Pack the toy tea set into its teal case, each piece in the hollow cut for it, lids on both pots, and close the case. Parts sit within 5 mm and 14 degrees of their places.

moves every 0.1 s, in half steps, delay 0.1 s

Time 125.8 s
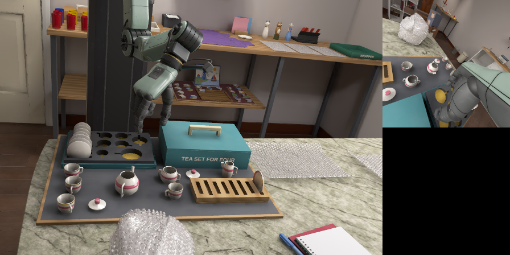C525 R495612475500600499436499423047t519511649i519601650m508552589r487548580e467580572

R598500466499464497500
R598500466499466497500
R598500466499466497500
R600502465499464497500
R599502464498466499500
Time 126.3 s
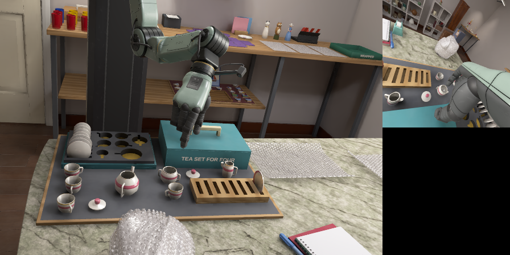C525 R525612464500600500469500405047t519511649i519601650m508552589r487548580e479575561

R599500464498466499500
R598500466501464498500
R598500466501464498500
R598502466499466497500
R595506467499468497500
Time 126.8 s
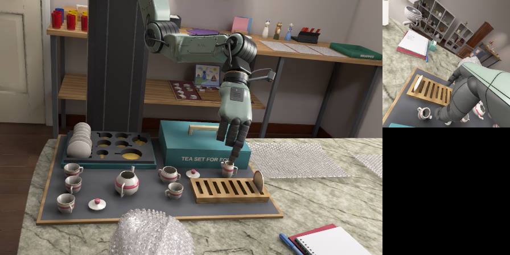C525 R553612455499600501502501400047t519511649i519601650m508552589r487548580e492565549

R581516470499472497500
R564526477499476497500
R537526487499484497500
R516520493
R504512498
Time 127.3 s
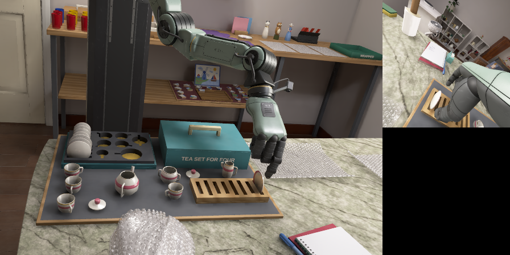C525 R568617450499600501520501402047t519511649i519601650m508552589r487548580e500558542

R501504498498500499500
R498502499
R498502499
hold
hold
hold
